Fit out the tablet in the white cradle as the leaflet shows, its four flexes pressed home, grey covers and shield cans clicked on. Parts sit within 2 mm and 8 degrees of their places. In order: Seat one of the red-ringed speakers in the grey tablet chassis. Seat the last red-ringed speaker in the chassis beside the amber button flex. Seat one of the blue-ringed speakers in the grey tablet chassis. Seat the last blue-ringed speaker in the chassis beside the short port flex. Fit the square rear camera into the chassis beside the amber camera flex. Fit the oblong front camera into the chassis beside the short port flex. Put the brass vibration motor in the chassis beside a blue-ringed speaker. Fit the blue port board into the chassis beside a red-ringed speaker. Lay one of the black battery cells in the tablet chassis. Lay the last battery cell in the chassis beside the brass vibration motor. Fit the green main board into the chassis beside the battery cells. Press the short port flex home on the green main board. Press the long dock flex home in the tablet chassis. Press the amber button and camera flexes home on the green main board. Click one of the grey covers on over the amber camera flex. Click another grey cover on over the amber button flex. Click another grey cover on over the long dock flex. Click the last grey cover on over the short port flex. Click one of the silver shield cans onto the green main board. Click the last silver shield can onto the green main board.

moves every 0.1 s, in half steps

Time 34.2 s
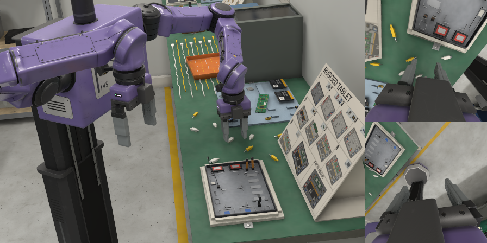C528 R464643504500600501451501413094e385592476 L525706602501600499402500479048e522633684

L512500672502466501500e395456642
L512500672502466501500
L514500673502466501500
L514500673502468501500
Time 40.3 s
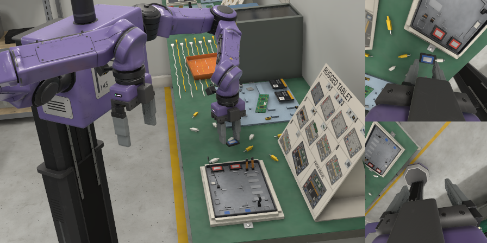C528 R464643504500600500451500413094e385592476 L521706599500600501408500461037e524635678

L477498332498524499500e538526332
L477498332498524499500e522522334
L478498330497522501500e505520333
L478498330498524499500e489518335
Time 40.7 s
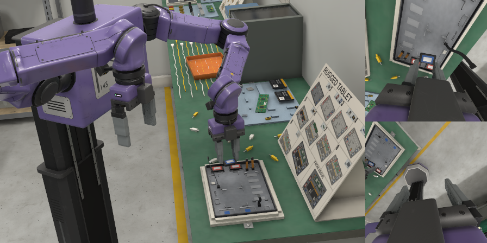C528 R464643504500600500451500413094e385592476 L517706572500600501403500474037e530639650

L478502330498524499500e473516337
L479510333498524499500e456516341
L481528355498520499500e447522363
L485544385496516500500e447526393
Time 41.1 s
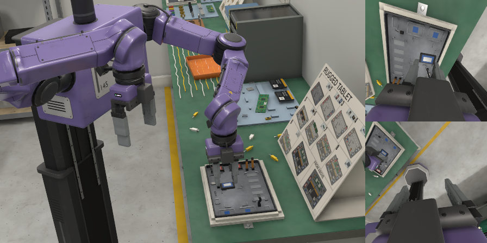C528 R464642504500600500451500413094e385592476 L514707541500600502401500488037e524642623

L492550427e458528435
L498546462496506498500e472524464
L502532486
L503520497
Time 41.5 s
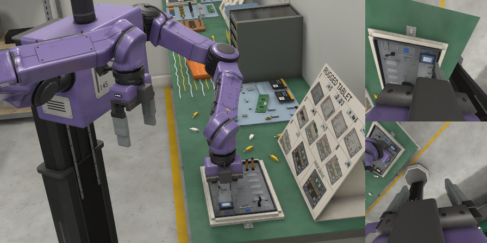C528 R464643504500600500451500413094e385592476 L512714532500600500400500493037e518646614

hold
hold
L502502501
hold
hold
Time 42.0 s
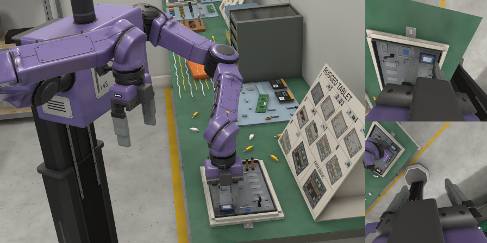C528 R464643504500600501451501413094e385592476 L513716531500600500400500493037e518646614

hold
L500506500
L500512500
L500514500
L500514500
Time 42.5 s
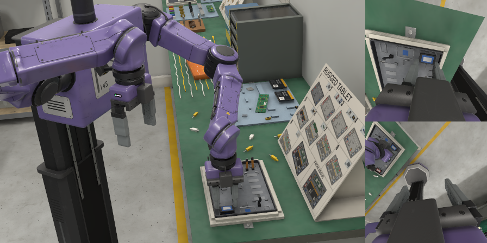C528 R464643504500600501451501413094e385592476 L513717531500600500400500493037e518647614

L500512500
L500510500
hold
hold
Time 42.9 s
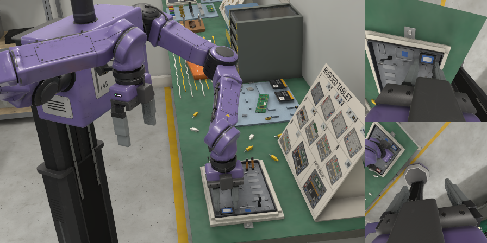C528 R464642504500600501451501413094e385592476 L513719531500600500400500493037e517647614

hold
L499502502500500500510
L500498500500500500503
L499482497
L498460499e508486501
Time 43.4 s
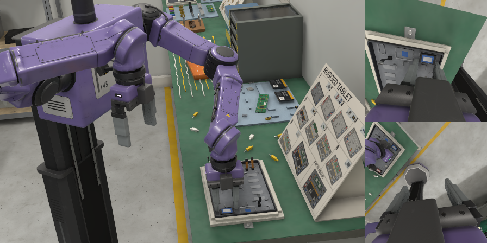C528 R464643504500600501451501413094e385592476 L513719531500600500400500493040e518647614

L504438526500498500500e527476529
L512430564501496498508e545470564
L522442609501492498500e558468605
L526460643502490496500e556472634
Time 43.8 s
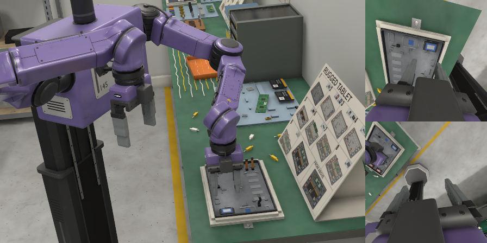C528 R464643504500600501451501413094e385592476 L514708539501600499400501491048e524642622

L529480662502488496500e546480654
L529492668502486496500e530484660
L529498668502486496500e514484662
L527500668503488497500e500482660
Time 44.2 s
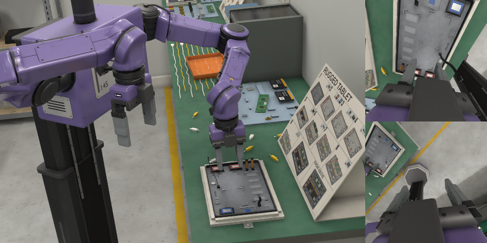C528 R464642504500600501451501413094e385592476 L518706562504600499401503485048e530640648

L528500666503488497500e484482662
L527502668503488497500
L527502668502488496500
L525500667502488496500
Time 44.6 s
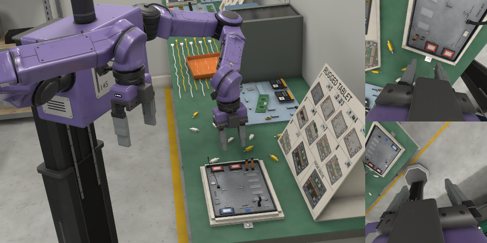C528 R464643504500600501451501413094e385592476 L523706589506600500403506478048e526636675

L523500668502488496500
L523500668502486496500
L518500668502486496500
L516500669502486494500
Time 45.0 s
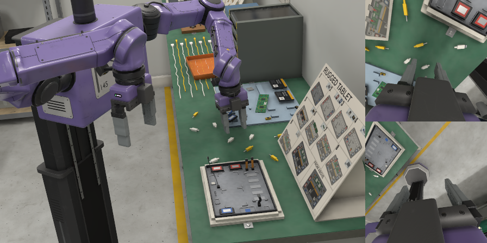C528 R464643504500600501451501413094e385592476 L527706619508600500405508470048e511628699

L509500671502488494500
Re502500501 L503504668500488496500e356436589
L496508650500490496500
L491514624502490496500
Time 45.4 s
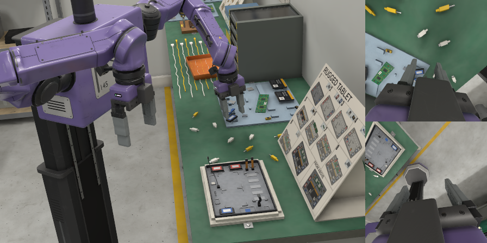C528 R464643504500600501451501413094e385592476 L528706643511599501407510465048e488618715

L492518586
L493522553501496498500
L497520527
L499512513
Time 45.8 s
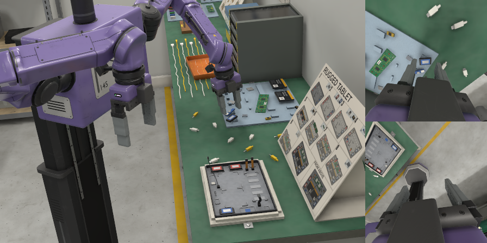C528 R464642504500600501451501413094e385592476 L526709657512599501409512461048e479614718

hold
L499502502
hold
hold
hold
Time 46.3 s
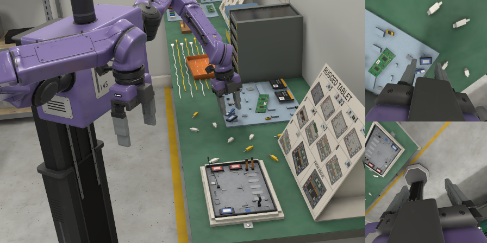C528 R464643504500600501451501413094e385592476 L526710659512599502409512461048e479614718

L500510504498492510497
L501520507497486518500
L501530507497486523500
L502536505497488518500
